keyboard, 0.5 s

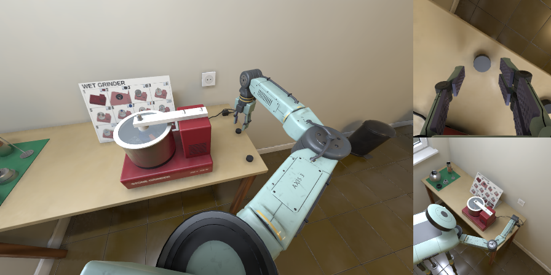R 183 496 566, 0 100 0, 68 0 -73, 52. Base. Head 8 47. Camera 1345, 0 73 68, 100 0 0

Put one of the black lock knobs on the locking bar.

> f21 w1
